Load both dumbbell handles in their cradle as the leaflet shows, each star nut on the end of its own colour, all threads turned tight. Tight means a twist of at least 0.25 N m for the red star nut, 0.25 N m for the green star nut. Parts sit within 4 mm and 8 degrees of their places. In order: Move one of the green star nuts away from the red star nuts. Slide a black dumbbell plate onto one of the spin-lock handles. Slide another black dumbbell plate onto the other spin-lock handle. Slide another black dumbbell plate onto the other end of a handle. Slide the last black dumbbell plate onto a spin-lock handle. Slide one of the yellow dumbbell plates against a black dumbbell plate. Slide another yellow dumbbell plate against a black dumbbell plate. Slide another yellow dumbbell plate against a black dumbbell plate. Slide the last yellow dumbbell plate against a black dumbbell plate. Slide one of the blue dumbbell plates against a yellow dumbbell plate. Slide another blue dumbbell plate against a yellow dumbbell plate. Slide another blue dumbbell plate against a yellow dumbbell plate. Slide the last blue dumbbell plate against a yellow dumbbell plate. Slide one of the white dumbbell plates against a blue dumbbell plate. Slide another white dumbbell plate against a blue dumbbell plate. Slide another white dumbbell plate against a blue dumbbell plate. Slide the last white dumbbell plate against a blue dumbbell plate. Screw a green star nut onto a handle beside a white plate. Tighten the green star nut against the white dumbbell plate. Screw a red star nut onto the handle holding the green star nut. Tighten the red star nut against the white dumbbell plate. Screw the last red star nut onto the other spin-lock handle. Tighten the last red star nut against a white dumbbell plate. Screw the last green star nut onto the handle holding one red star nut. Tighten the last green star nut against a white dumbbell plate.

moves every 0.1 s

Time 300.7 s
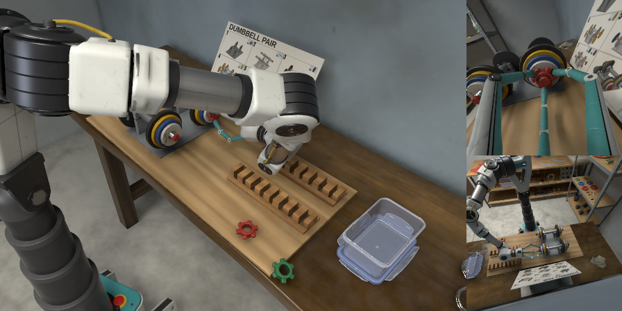C541 R483675502430517569554576535042t500472700i524514699m476514699e521592393

R511499487493502506500t500501500i500502500m499499500
R511499487514497486500t500507498i492496498m508496498e502501492
R507498491533492467500t500516496i481489495m518491495
R502498496547488452500t500521493i474484491m527486491
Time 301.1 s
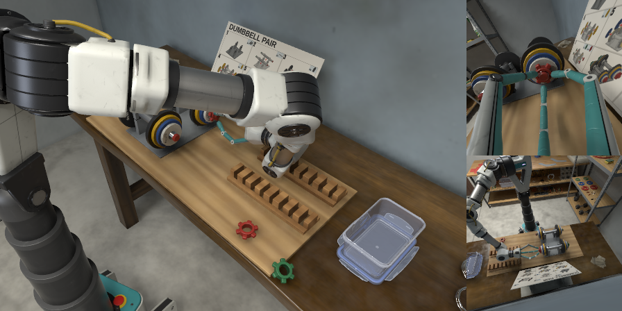C541 R486676499430517570558571540025t500481697i516510697m484508697e522592391

R499498499554486445500t500492502i507503503m493505503
R499499499556486443500i517509506
R499499499557486442500e496514489
R499499499557486442500t500497501
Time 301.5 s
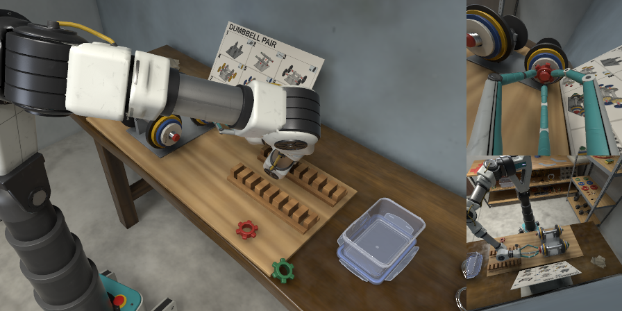C541 R486676499430517570570495571039t500473699i522513699m478513699e521596386

R498498499557485442500
R498499499557485442500
R499499499557486442500
R499499500557486442500e495514490
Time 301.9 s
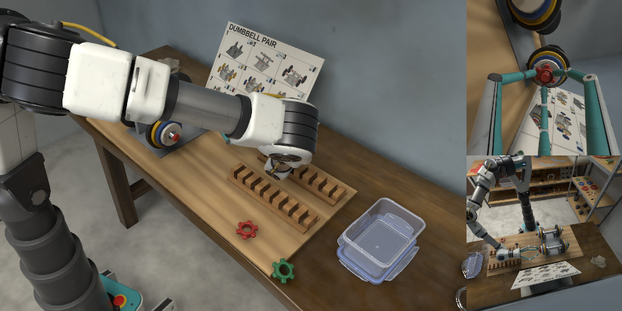C541 R486675498430517569531420551040t500473700i523513700m477513700e520601383

R499498499557486442500
R499498500557486441500
R500498500555486443500
R499499499546488453500e495511495
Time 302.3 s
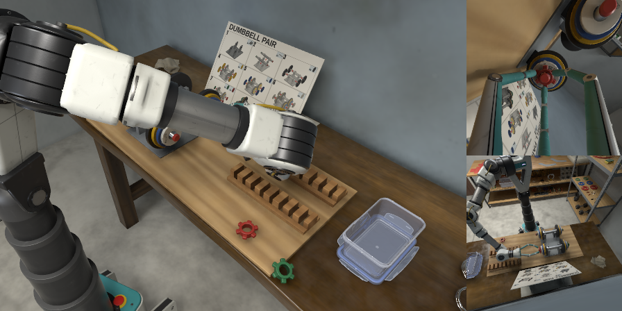C541 R486675499430517569469405493040t500473700i523513700m477513700e519605379

R498499500534491465500
R491499506521495479500
R486498512508498492500t500503500i497499500m503498500
R486498512487503514500t500505500i495498500m504498500
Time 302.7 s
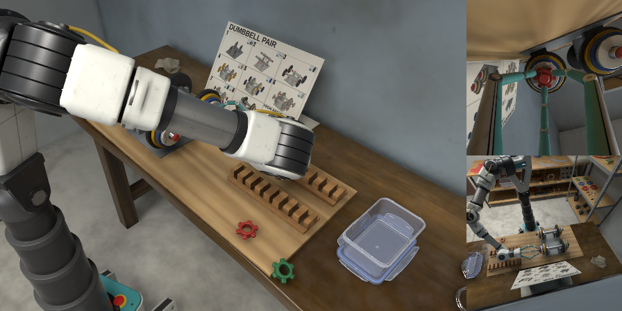C541 R485676500430517569445425463039t500474700i523513700m477513700e518607379

R490499508467508533500t500503499i496498499m504498499
R495499504453512548500t500507497i490494496m511493496e503489512
R496498501446514555500t500508497i488495496m511490496e505486512
R497499501443515557500t500511497i486494496m513488496e505485513
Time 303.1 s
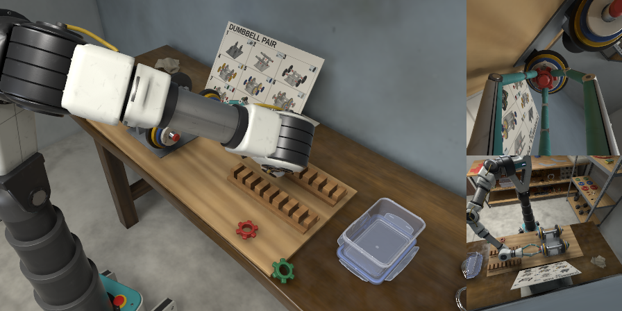C541 R483675502430517569480402503036t500475699i521511699m479514699e518605382

R498499500442515558500t500512497i485495496m514488495
R498499500442515558500t500513497i484494496m515487495
R498499500443515558500t500514497i482493496m516485494
R498499500449513552500t500515496i481493495m518484493
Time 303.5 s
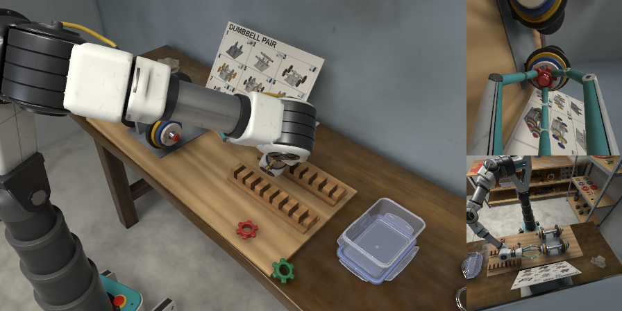C541 R483675502430517569540429558035t500476699i521510698m480514700e520600385

R498499501457511543500t500516496i479492494m518482492e502490512
R497498500471507529500t500516495i475492492m517479491
Rt500517495i472492492m518478491
Rt500518495i470492491m519477490
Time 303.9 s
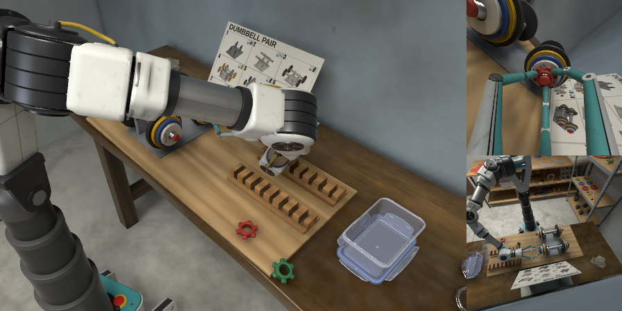C541 R483676502430517569564473572035t500477698i523510699m482516700e520597388

R497498500t500519494i468492490m519475489
Rt500520494i466492489m520473489
Rt500521493i465492488m521472487
R497498500499501501500t500517495i474491492m517478491
R497498500502500497500t500506499i491498498m506492498
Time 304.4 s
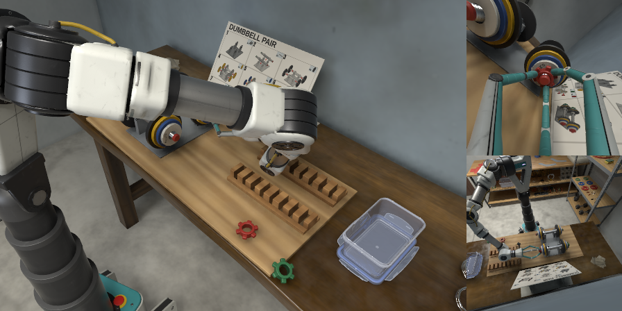C541 R483676502430517569565475572035t500477698i523509699m482516700e520597388

R498498499506499494500t500499500i501500500m499500500
R502498494506499494500t500498500i501501500m499501500
R508498489t500498500i501501500m499501500
R514498484t500497500i501501500m498501500
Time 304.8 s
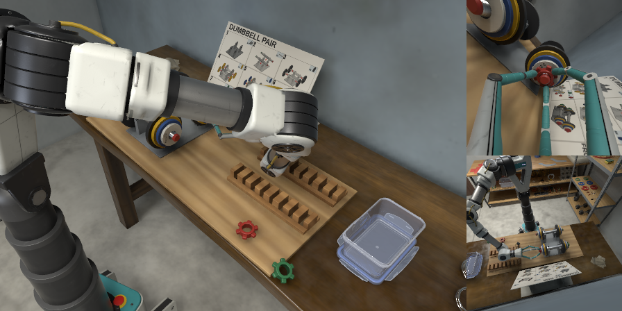C541 R484675500430517569562467571039t500475698i525511699m480517700e521598387

R516499481t500495500i503503500m495502499
R512499486i502503500m494501499
Rt500497501i501503500m495499500
R502498497i500502500
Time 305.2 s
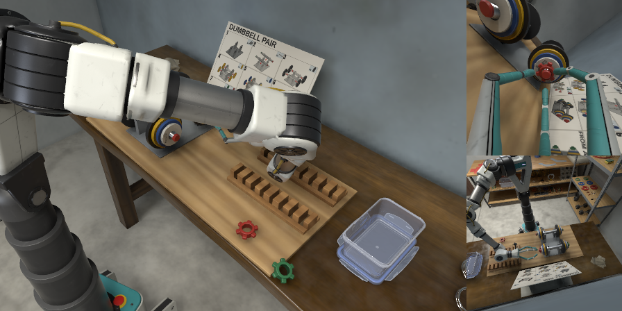C541 R488675496430517569562467571049t500470699i527514699m474517699e521597384

Rt500499501i500502500m498498500
hold
hold
R503488494
R506477488501499497500
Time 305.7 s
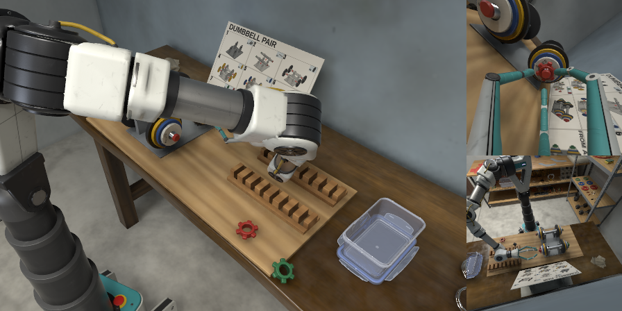C541 R489675496430517569562467571050t500469700i527516699m473516699e522596383

R508465481508496486500
R506459477516492473500
R504457476524487461500e512463461
R502460475528483455500
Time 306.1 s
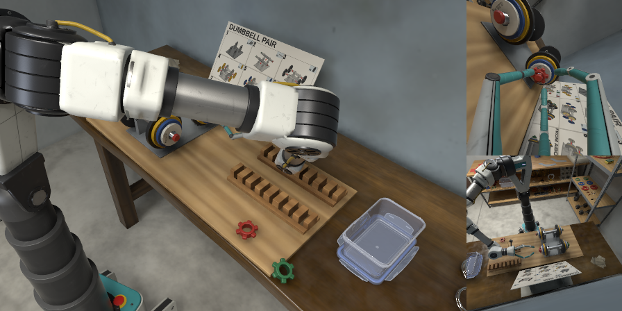C541 R492664490430524568548445568050t500469700i527516699m473516699e526587373

R500464476530480452500
R498467476530477452500
R497470478530475452500
R496472478530473453500
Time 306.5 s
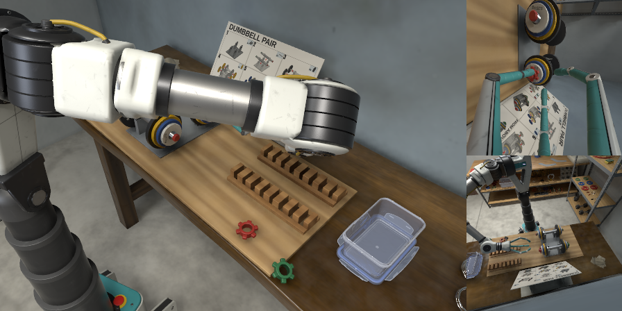C541 R492655482432538562496413549050t500469700i527516699m473516699e528577361

R494474479530471454500
R494475479529468455500
R493476479528466456500
R493478480527464457500
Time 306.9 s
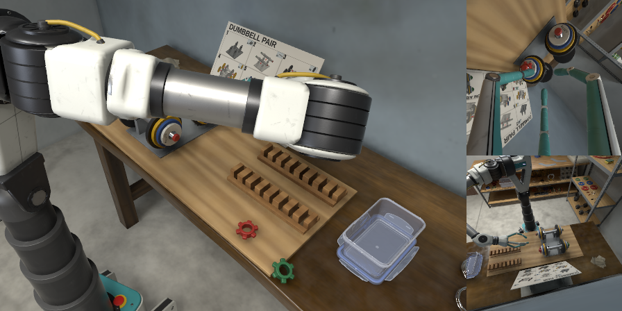C541 R491648475435552556443419510050t500469700i527516699m473516699e527572353

R493479480527463459500
R492480481526461460500
R492481480525459461500
R491482481524457462500
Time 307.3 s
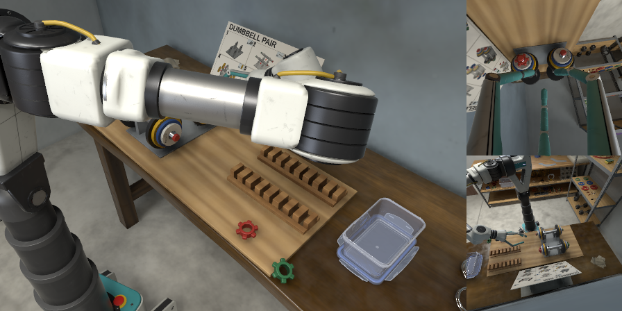C541 R489643468440565547420455461050t500469700i527516699m473516699e527569348

R491483481524455464500
R491484481523454466500
R490485482522452467500
R490486482520451468500e501492500
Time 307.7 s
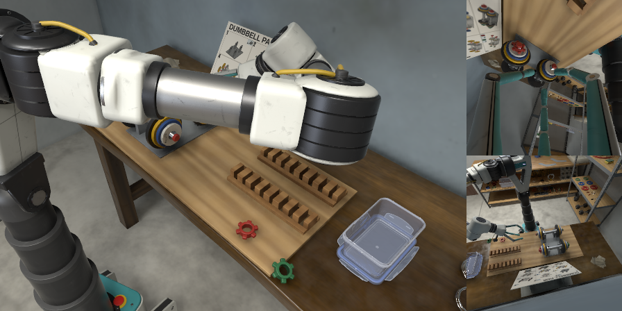C541 R487639461446576538442499419050t500469700i527516699m473516699e527567347

R490487482519450470500e502491503
R490487483518448471500
R489488482517447473500
R489489483516445475500
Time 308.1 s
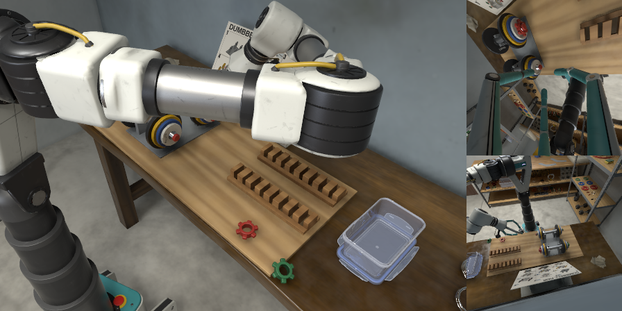C541 R485636455455585527497529404050t500469700i527516699m473516699e527564348

R489490483514445477500
R489491483513444478500
R489493483512443480500
R488494483510441482500
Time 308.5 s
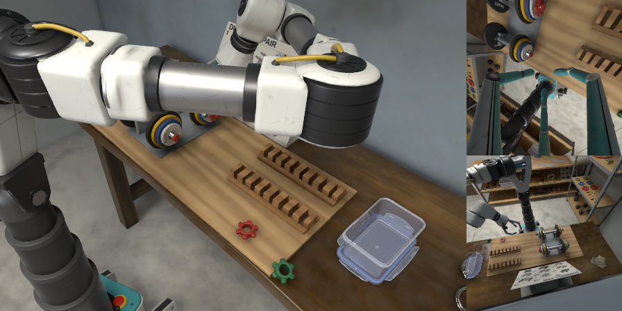C541 R483634449464592516559536427050t500469700i527516699m473516699e528563351

R489495484508441484500e504494516
R488496485507440485500e503493518
R489498485506440487500e502493519
R488500485505439489500
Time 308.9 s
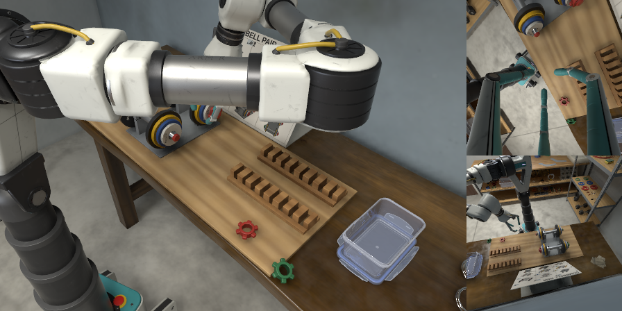C541 R480633443473596504595527482050t500469700i527516699m473516699e528561357

R488502485503439491500
R489505486501439492500
R489508487500440494500
R490512488499444496500e501499524
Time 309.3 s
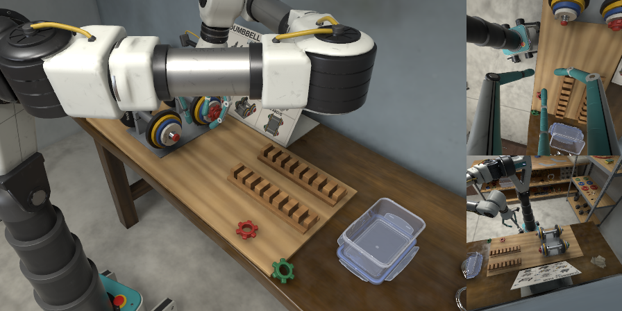C541 R478635438484598492587518545050t500469700i527516699m473516699e529560365

R491519490498457498500
R493523491498472499500
R495519494499485500500
hold
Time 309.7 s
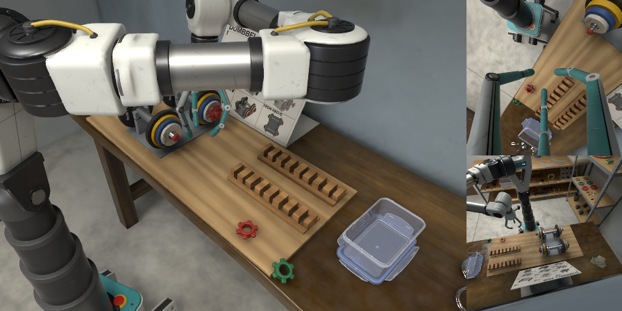C541 R476641435490598485564517575050t500469700i527516699m473516699e529561371

R498504498
hold
hold
R499499500
hold
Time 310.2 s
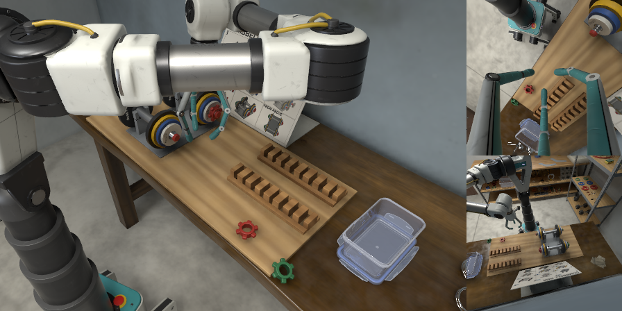C541 R476643435491598485562518576050t500469700i527516699m473516699e529561371

hold
R499499500
hold
R499499500
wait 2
B499496499
B496486495
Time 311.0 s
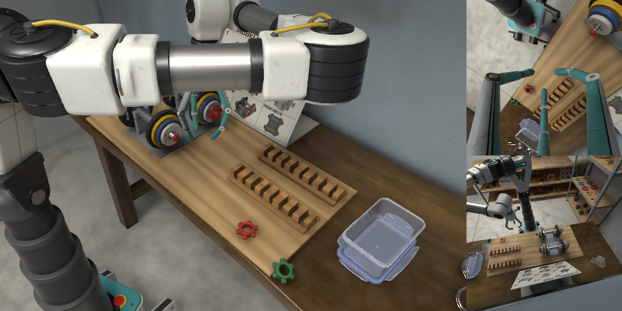C541 R476643435491598485562518576050t500469700i527516699m473516699e529561370

B491471489
B486458484
B484449481
B483446479
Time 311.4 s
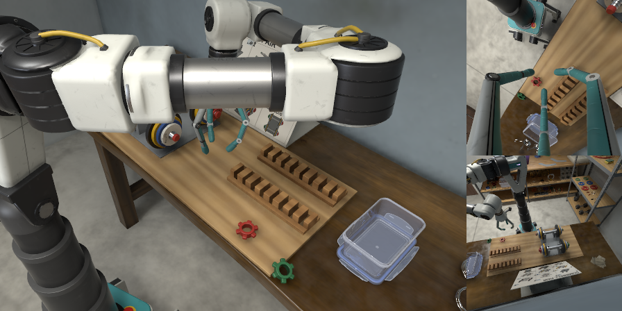C541 R490642420490598485565517574050t500469700i527516699m473516699e541561352

R503500499500500500500 B483449480
B486458483
R494497502 B490471488
B495487493
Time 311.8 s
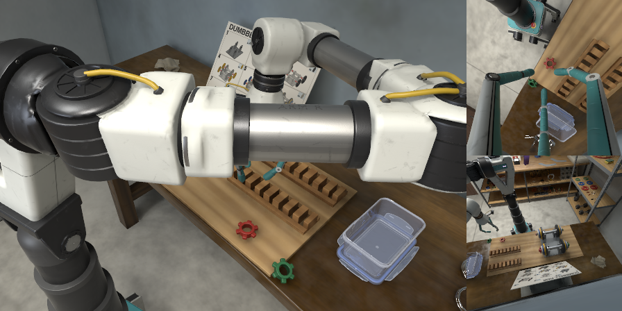C541 R509643400489598486569518570050t500469700i527516699m473516699e554561333

hold
hold
hold
hold
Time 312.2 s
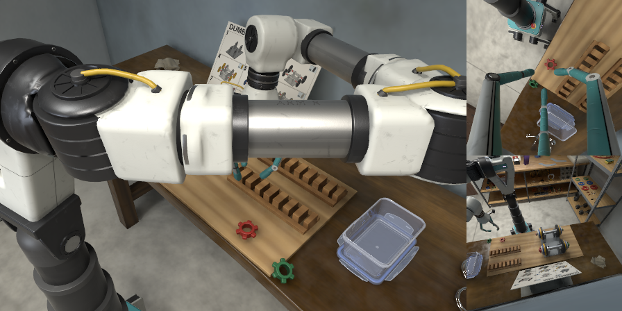C541 R506642401490598485569517570050t500469700i527516699m473516699e553561334

hold
hold
hold
hold
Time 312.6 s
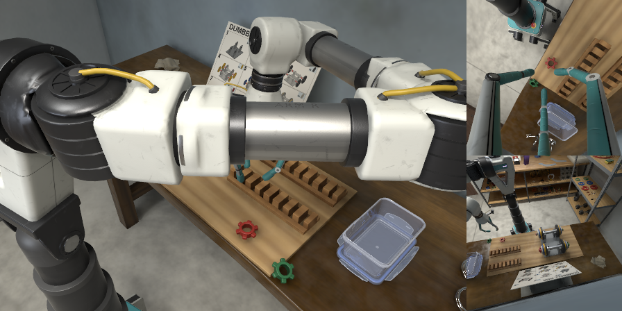C541 R508643400489598486569518570050t500469700i527516699m473516699e554561331

hold
R497510500 B500500500
R497524500
R497545500
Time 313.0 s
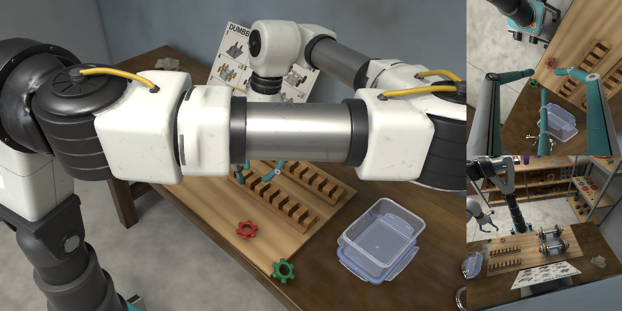C541 R508645400490598486569518570050t500469700i527516699m473516699e554562332

R497561500
R496572500
R496575500501500499500e499523514
R496566499
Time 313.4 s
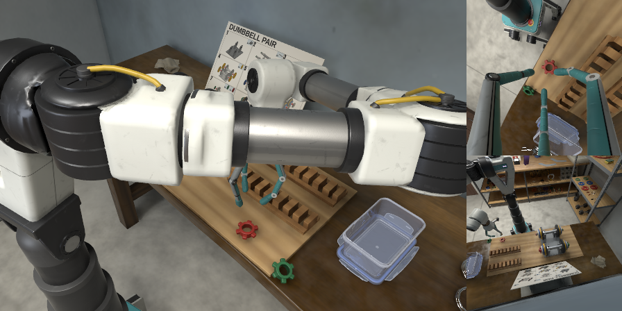C541 R507666400489598485569518570050t500469700i527516699m473516699e554569336

R497553499
R498533499
hold
hold
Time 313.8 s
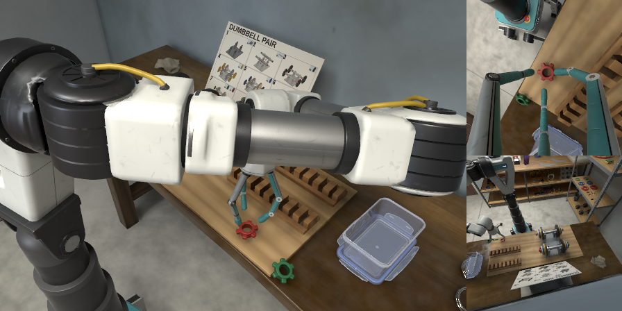C541 R507680400490598486569517570050t500469700i527516699m473516699e553573339

hold
hold
hold
R498506499
R498514499
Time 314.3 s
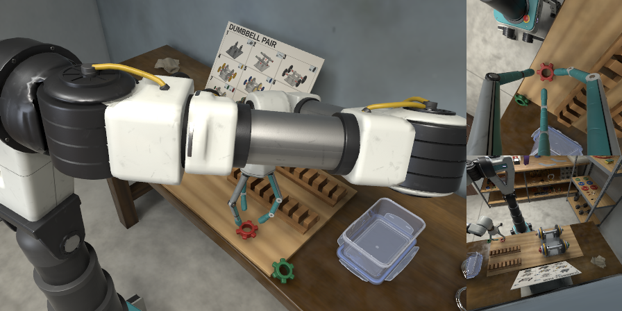C541 R507680400490599486569517570050t500469700i527516699m473516699e553573339

R498524499
R499528499t500503500i498499500m502499500
R498527499t500509500i493496500m507496500
R499523499500500500500t500501500i499499500m502499500
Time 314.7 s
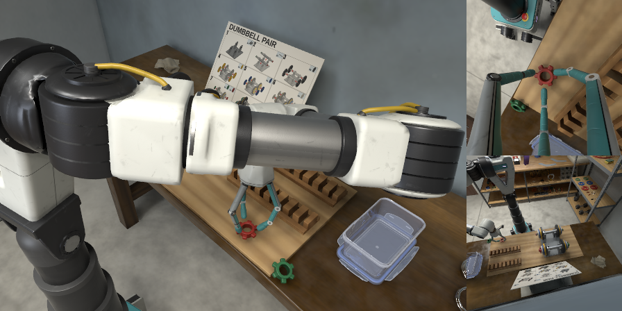C541 R507689400490598486569517570043t500473700i525514699m475514699e553577341

R498514499t500505499i493496499m507496499
Rt500511497i487492496m513493496
Rt500516496i481489495m518490495
hold
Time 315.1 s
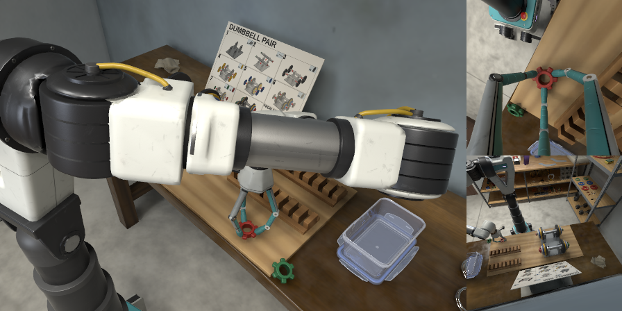C541 R507692400490598486569517570035t500476699i522512699m479512699e553579342

Ri483490495m516491495
hold
R499499500
R499489500
R499476500
R499455500t500511497i485492495m513492496
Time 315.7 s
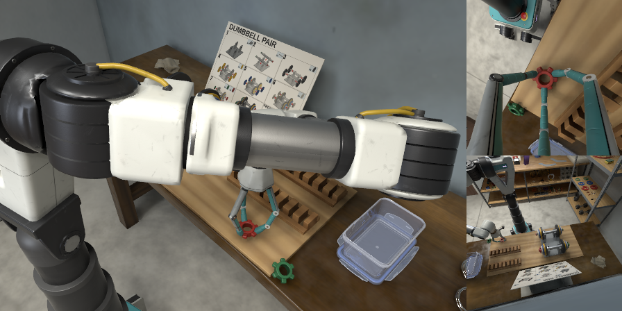C541 R507690400490599486569517570035t500477699i521512699m480512699e553578341

R499437500t500508498i488493497m511494497e503475482
R498422500t500509497i487492496e503470479
R498415500t500511497i486491495m514492495e502470479
R498413499t500512497i483490495m516491495e501471480
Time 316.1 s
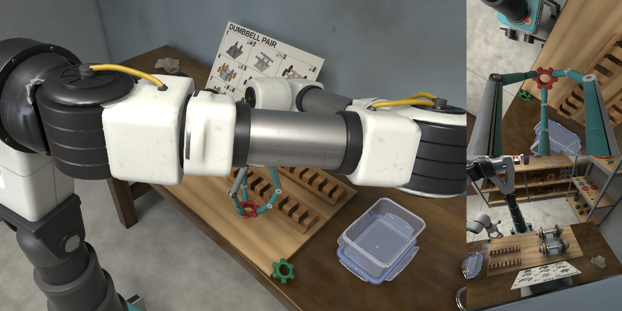C541 R507669400490599487569517570035t500477699i521513699m479512699e554569336

R498417499t500512497i482489494m517490495e500475483
R498431499e500479487
R498447499
R499467500
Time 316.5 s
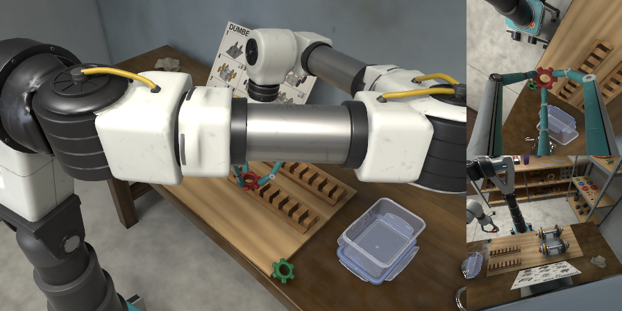C541 R507646400490599487570516570035t500477699i521513699m479512699e554562332

hold
hold
hold
hold
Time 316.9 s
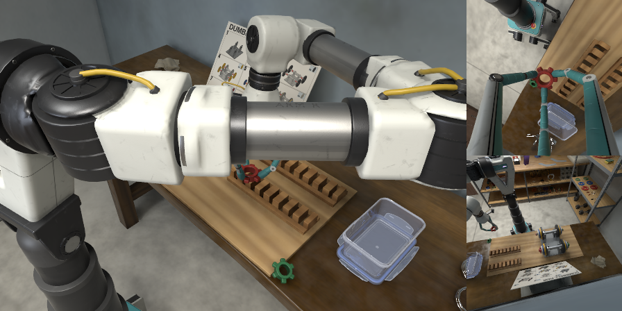C541 R507642400490598486569517570035t500477699i521513699m479512699e554561332

B500501500
B503508503
B507521507
R496498502 B511536511
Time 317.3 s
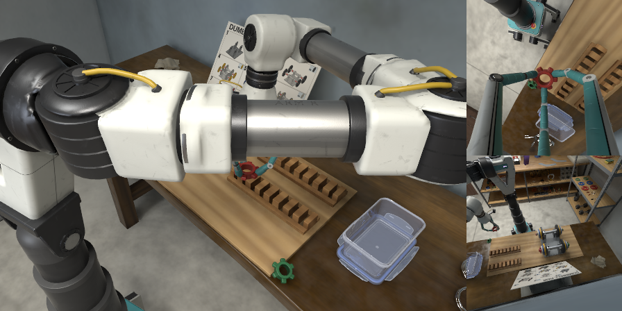C541 R504642404489598486568517571035t500477699i521513699m479512699e552561337

B515549515
B517555517
B517555517
B516549516
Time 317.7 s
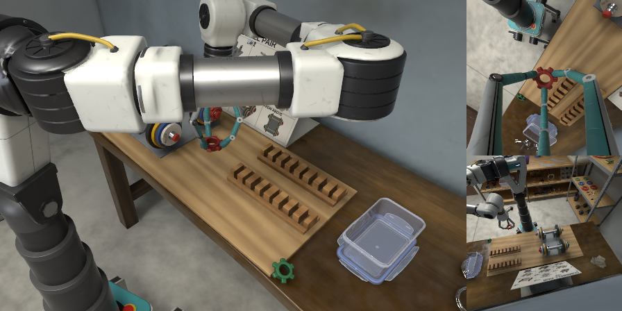C541 R482641428491598485565517574035t500477699i521513699m480512699e537561361

B513539514
B509525509
B504510504
hold
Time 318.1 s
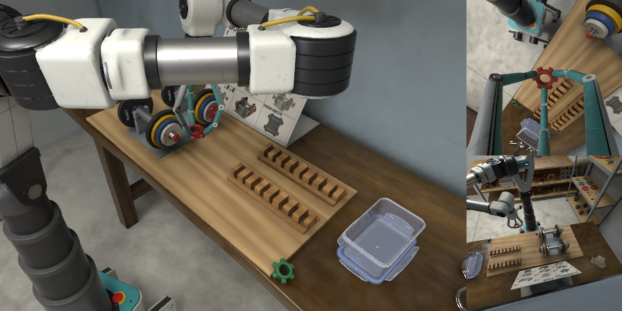C541 R474641436492598485563517575035t500477699i521513699m480512699e528561371

Rm517491494
hold
hold
R495497502500500500500
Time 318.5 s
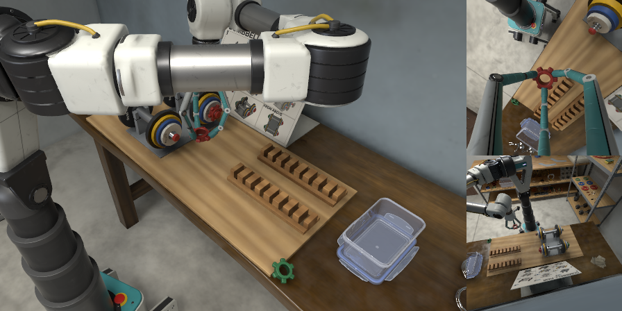C541 R477642435491598485563517575035t500477699i521513699m480512699e529561370

R494497502
hold
hold
hold
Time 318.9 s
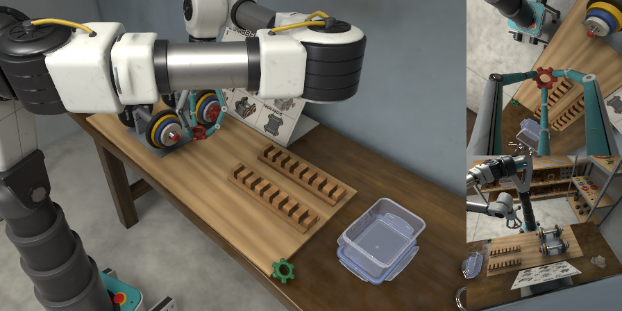C541 R475642436491598485563517575035t500477699i521513699m480512699e528561372

hold
R499494500501506500500
R498490501501513501500
R499490502502526502500
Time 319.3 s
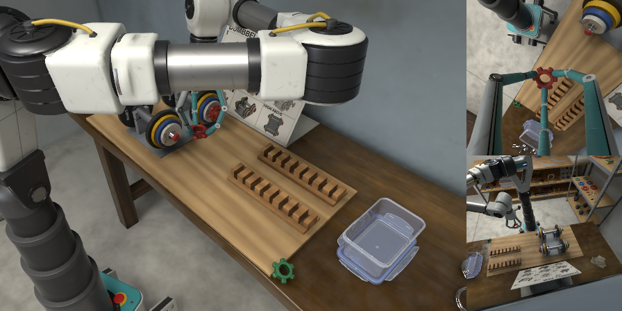C541 R475640436489599487569517571035t500477699i521513699m480512699e528561370

R499493502503538504500
R499498503502549506500
R499502504501555508500
R499505504500558510500
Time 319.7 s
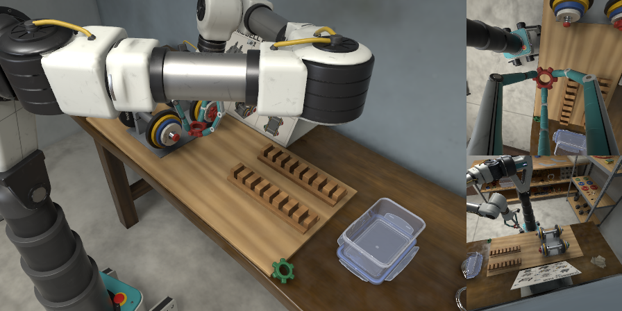C541 R475640438478598497594521528035t500477699i521513699m480512699e528562361

R499507505498558512500
R499508504496558514500
R499510505495558516500
R499511505493557518500
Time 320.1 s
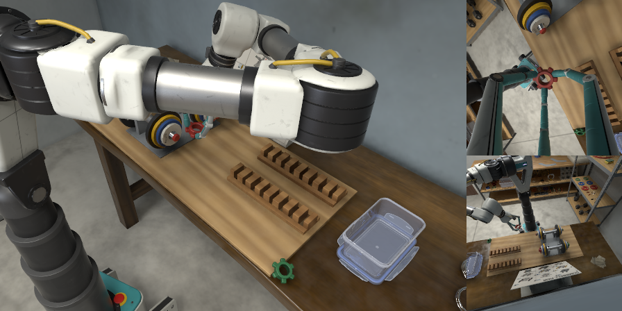C541 R474643440466593511588535467035t500477699i521513699m480512699e527565350

R498512506492556519500
R498512506490555522500
R498513506488554524500
R498514506487553526500
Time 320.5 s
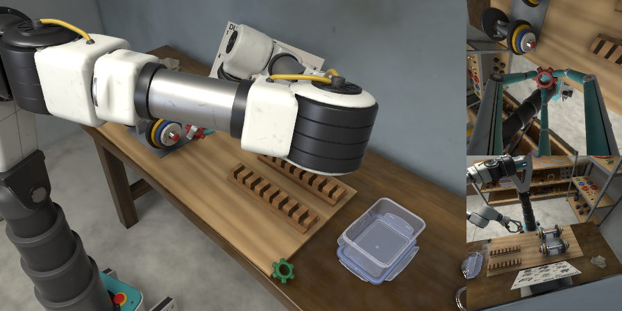C541 R473647443455586524543545422035t500477699i521513699m480512699e524566342

R498515506485551527500
R498516506484550529500
R497517506483548531500
R498517507481547533500
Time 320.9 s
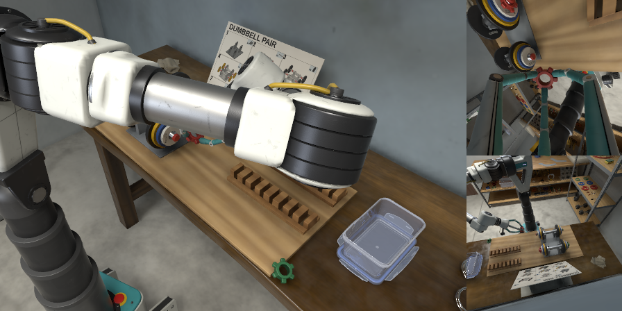C541 R472652446446576537483532407035t500477699i522512699m480512699e523567337

R498517507480545534500
R497518508479543536500
R497519508478542537500t500511498m517491494
R496519508477539539500
